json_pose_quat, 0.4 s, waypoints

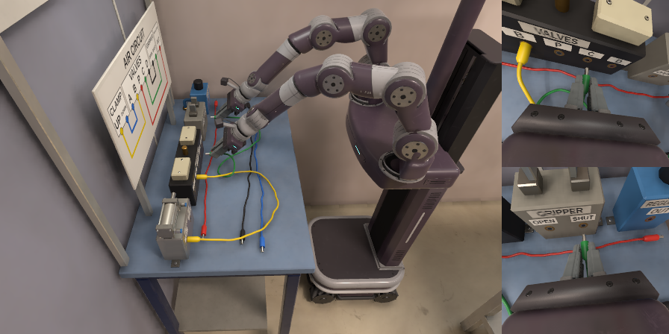R 630 -219 59, 70 -8 -71, 3 -99 14, 14. L 631 11 63, 69 -9 -72, 0 -99 13, 14. Base. Camera 498 835 787, 1 -72 -70, -100 1 -2
{"right": {"position": [0.630, -0.219, 0.059], "rotation": [0.058, 0.923, 0.039, 0.378], "gripper": 0.014}, "left": {"position": [0.631, 0.011, 0.063], "rotation": [0.059, 0.927, 0.023, 0.369], "gripper": 0.014}, "base": [0.000, 0.000, 0.000]}

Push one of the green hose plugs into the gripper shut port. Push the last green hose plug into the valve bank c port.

{"right": {"position": [0.648, -0.220, 0.059], "rotation": [0.058, 0.923, 0.039, 0.379], "gripper": 0.000}, "left": {"position": [0.647, 0.012, 0.060], "rotation": [0.060, 0.925, 0.023, 0.374], "gripper": 0.000}}
